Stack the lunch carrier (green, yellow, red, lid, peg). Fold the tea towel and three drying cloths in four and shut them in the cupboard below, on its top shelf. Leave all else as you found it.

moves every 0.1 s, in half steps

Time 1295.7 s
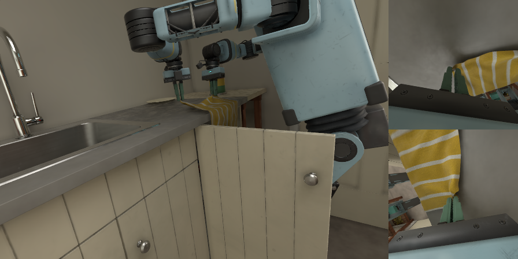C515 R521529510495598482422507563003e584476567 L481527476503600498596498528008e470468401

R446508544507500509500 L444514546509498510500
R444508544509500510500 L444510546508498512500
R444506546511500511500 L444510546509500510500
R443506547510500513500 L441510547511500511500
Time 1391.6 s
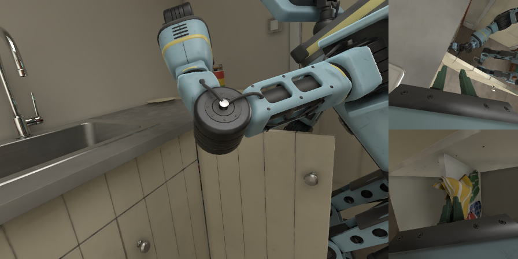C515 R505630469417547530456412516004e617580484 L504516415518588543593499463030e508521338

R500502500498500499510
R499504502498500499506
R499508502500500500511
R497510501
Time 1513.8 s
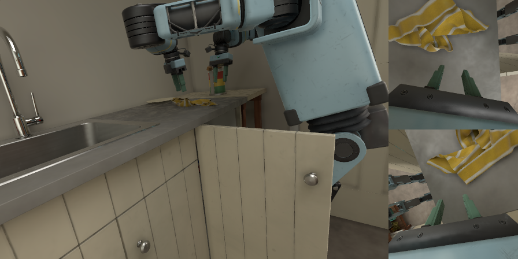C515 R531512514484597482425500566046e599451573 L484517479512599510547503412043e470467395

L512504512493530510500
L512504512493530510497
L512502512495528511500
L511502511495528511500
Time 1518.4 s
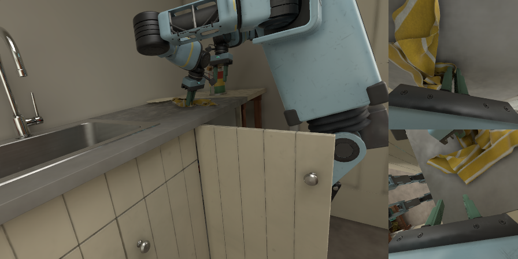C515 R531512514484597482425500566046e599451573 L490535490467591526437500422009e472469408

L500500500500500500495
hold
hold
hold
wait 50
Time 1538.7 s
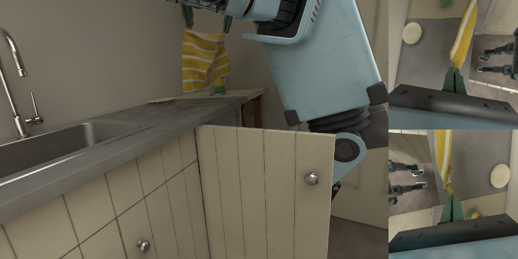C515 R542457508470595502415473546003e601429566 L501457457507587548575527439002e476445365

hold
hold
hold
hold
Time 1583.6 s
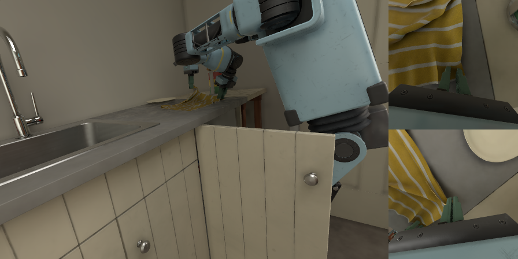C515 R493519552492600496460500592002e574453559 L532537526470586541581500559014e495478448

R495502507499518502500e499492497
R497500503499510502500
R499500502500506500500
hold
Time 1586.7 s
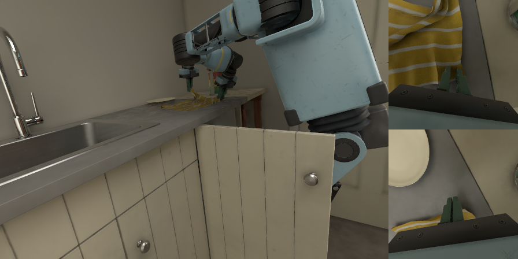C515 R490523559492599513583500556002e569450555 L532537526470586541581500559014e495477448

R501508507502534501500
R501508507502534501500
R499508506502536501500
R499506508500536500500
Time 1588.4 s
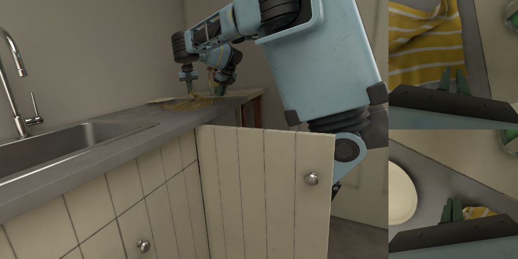C515 R491527563499598517600500506002e565452551 L532531525471587540581500559014e494476448

L489460489498502499500
R500506500 L473466482496506498500
R502506501 L456474475496510498500e463476460
R502506501 L444482468496512498500e456478446
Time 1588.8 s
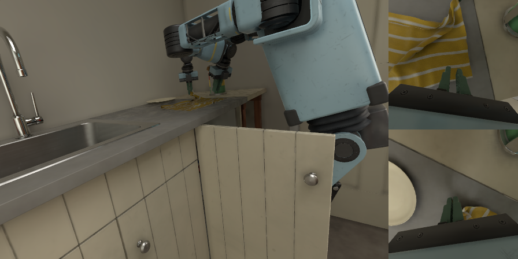C515 R491528563499598517600500506002e565452551 L526525522473588540583501555014e489471442

R502504501 L440486463497512497500e454484439
R502506501 L438488461495512496500
R502506501 L438488461494514498500
R502504501 L438484463496514498500
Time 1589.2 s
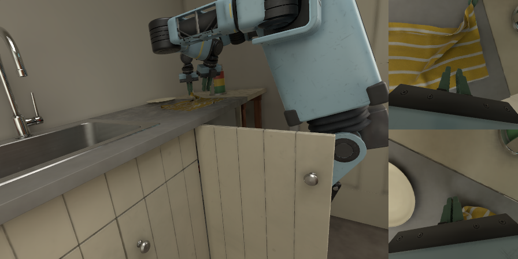C515 R491529563499598517600500506002e565453552 L511522512479590540589500545014e479468429

R503504499 L438486463496514498500
R503506499 L436490466496514498500
R502506501 L435492470494514498500e479488441
R502506501 L430500476494514498500e484490450
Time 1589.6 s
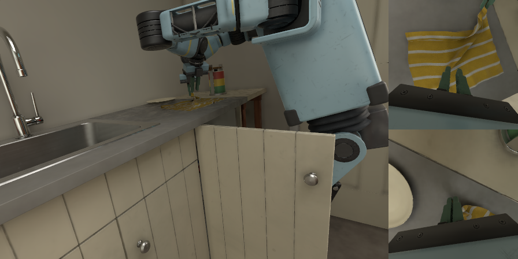C515 R491530563499598517600500506002e565453552 L497519505485591539594500535014e474466415

R501504503 L425506483494516498500
R504506502 L423512487494516498500
R502504501 L421512492494516499500
R502506501 L420516494494518499500
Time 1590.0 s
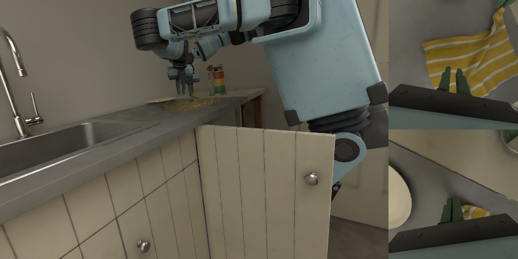C515 R492531563499598517600500506002e566454552 L480522503491593536597500523014e472466407

R502506501 L421516492494518498500
R501506503 L425512492496516498500
R502504501 L435510494496514500500
R502504501 L456508496497510501500
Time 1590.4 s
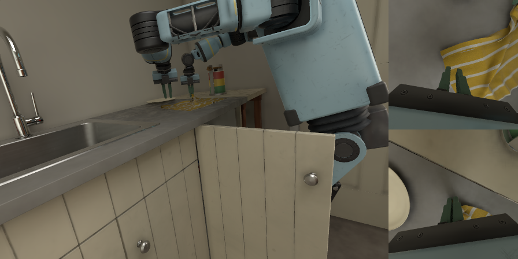C515 R492532563499598517600500506002e566454553 L464525501496594534599500512014e472469405

L477504499
hold
L498500499500500500500
hold
hold
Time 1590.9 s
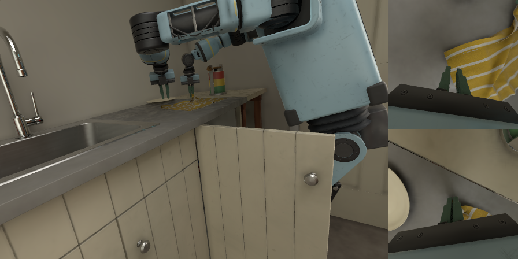C515 R492532563499598517600500506002e566454553 L462525501497594534599500511014e472469405

L499502502500498500500
L498502504500494500500e499492506
L499504508500486500500
L499506513500478500500
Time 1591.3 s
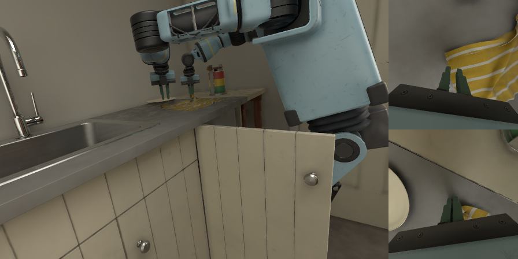C515 R492532563499598517600500506002e566455553 L462526502494594533598500518014e472468406

L497508516502474501500
L495510517501472503500
L495510517501470503500
L497508518502470501500
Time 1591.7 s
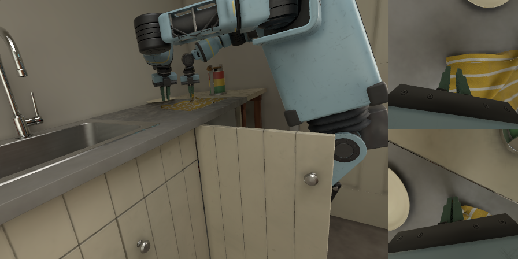C515 R492532563499598517600500506002e566454553 L461528506486594532592501539014e473469411

L497508516502470501500
L497510516502470501497
L496512516502472501500
L496514514502476501500
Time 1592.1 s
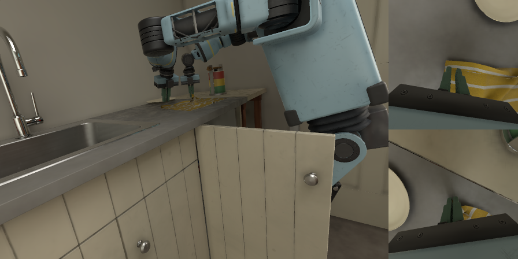C515 R492532563499598517600500506002e566454553 L460530509479593529581500558011e474470416

L497516512502484501500
L499520508500492500500
L498522504500496500500e505504509
L498522504
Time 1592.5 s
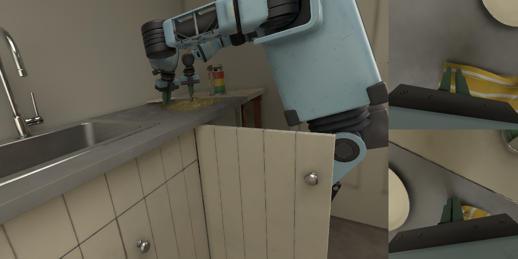C515 R492532563499598517600500506002e566454553 L460534511477593528577500563011e475472418

L499514502
L500510500
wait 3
L500500500
L500502500
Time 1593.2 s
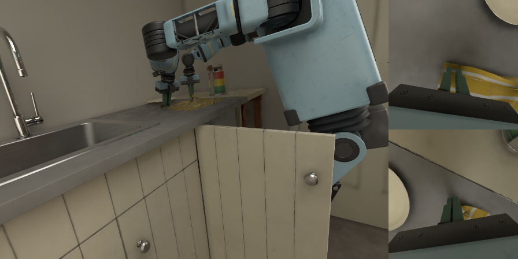C515 R492532563499598517600500506002e566454552 L460536511477593528577500563011e476473419

hold
L500504500
hold
L500504500
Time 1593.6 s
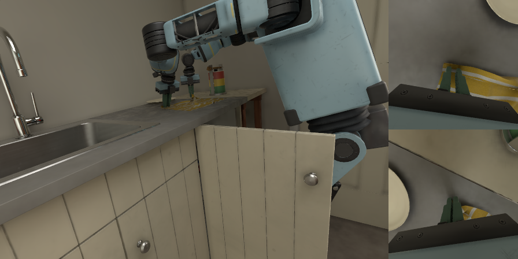C515 R492532563499598517600500506002e566454552 L460537511477593528577500563011e476473419

hold
L500502500
L500502500
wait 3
L498502499
L496502498
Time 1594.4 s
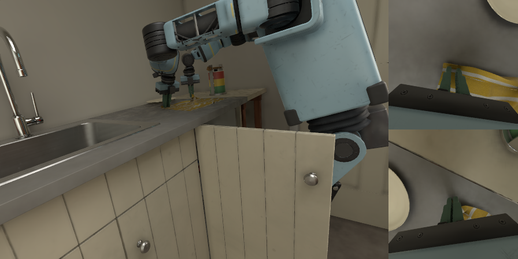C515 R492532563499598517600500506002e566454552 L460537511477593528578500563011e476473419

L493502495
R500500500 L488502493
L484502491
L485502489
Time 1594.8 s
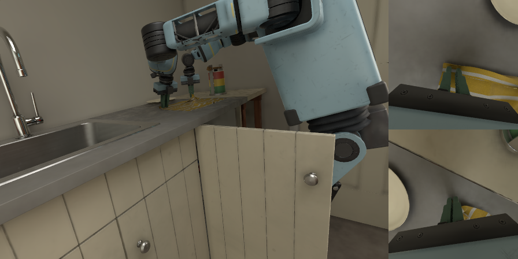C515 R492532563499598517600500506002e566454552 L457537509477593528577500563011e476473418

L485502489
L484502491502500501500
L484502491
L485502489
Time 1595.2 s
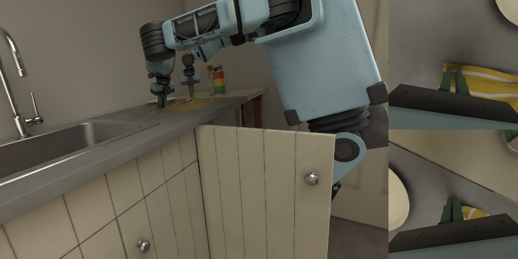C515 R492532563499598517600500506002e566454552 L454537507476593529577500563011e475474415

L482502490
L482502490
L482502490
L482504490
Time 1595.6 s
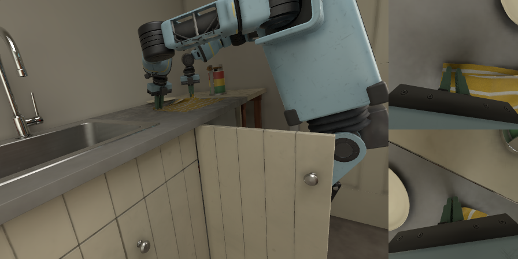C515 R492532563499598517600500506002e566454553 L450537505476593529577500563011e474474413

L482502490
L484502491
L489504495
L494502498
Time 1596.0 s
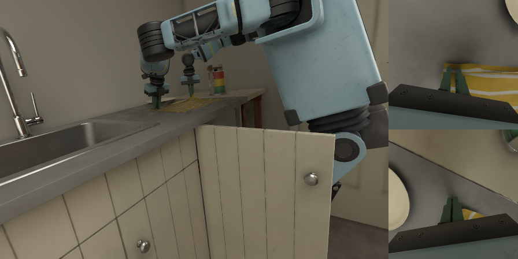C515 R492532563499598517600500506002e566454552 L448537504476593529577500563011e474474412

L497502497
hold
L498502499
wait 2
L500498500
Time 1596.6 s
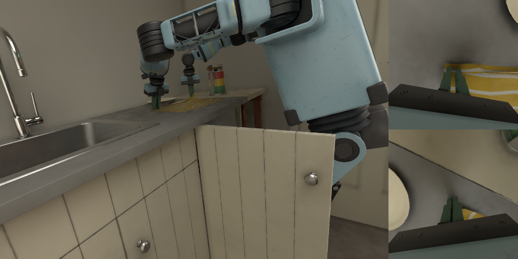C515 R492532563499598517600500506002e566454552 L447537503476593529577500563011e474474412

R499500502 L500492500
R498498504 L498480499
R497496503 L501466498499502502500
R495496502 L503460497497504501500
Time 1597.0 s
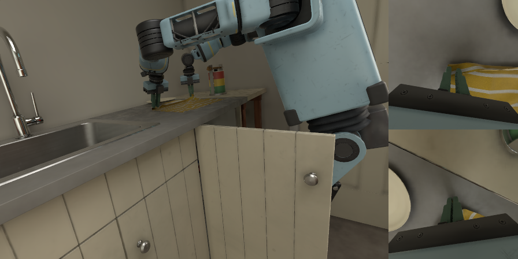C515 R492532564499598517600500506002e566454552 L447533503476593529578500563011e473472411

R492498503502502501500 L503460497498506499505
R489502506504504500500 L506468496497514497500
R486506507506506501500 L508474492495522496505
R485510509508508501500 L508480492493526495500
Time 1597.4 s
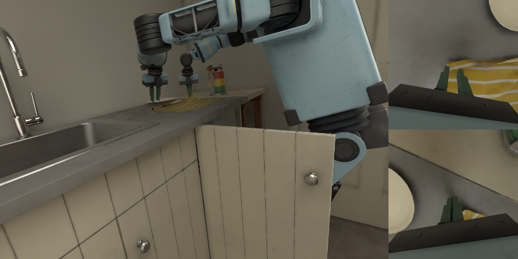C515 R490532565500598520600500503002e564456550 L449526502481594529584501555020e473469410

R485508509508508501510 L510484491493526497503
R490506509504506500508 L511490494493526497500
R493504506503502499518 L511492494494526498504
R497502503 L509494493496524498500
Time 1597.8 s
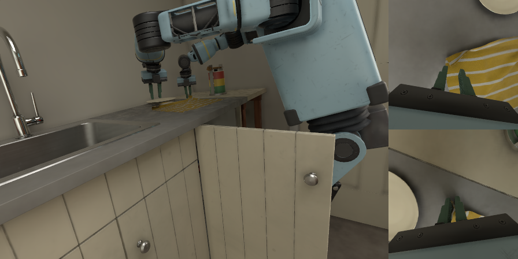C515 R487534567501597524600500499015e561458547 L451523500488596527593501537027e473468410

R497500501500500500515 L509496493498522499503e498492495
R497496501 L509498493496522498500
R497492501500496500500 L511498494496524498503
R496484498500492500500 L513498495496526498500
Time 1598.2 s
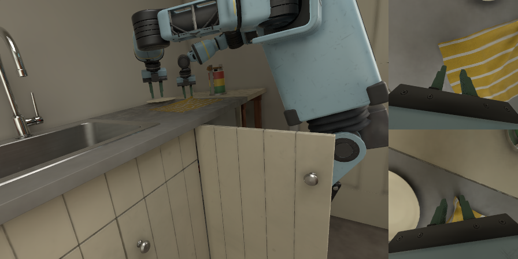C515 R487533567500597524600500500030e560458547 L453522499494596527598500520033e472467409

R497478497497488501500 L511498494496528500504
R498472495497484501500 L512500492496530500500
R498470495496482498500 L514502493496530500503
R498468495496480498500e507476505 L514500493496528500500
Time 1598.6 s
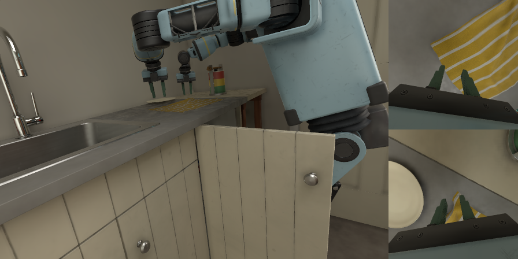C515 R486527566498598522599500511030e562455548 L456522497500597524600501498040e472467408

R501474494498478499500 L511500494496526500500
R504482491498474499500 L509500495496520500500
R507488488498472499503 L507498499498516499500
R510496487499470497500 L505502498498512499500
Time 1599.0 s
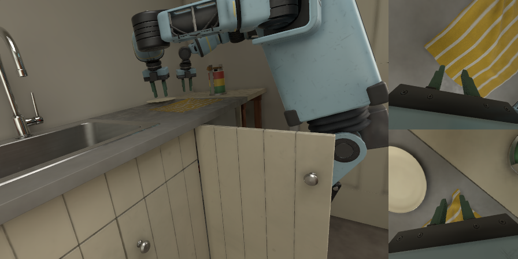C515 R487523564494598520595500530033e565451551 L458522496504598521598500481040e472467409

R510502487499468497500 L503504497497510501500
R510502487499466497500 L503502497497508501500e502492501
R510500487498468499500 L505502498500508500500
R508500492498480499500 L503500499500506500500
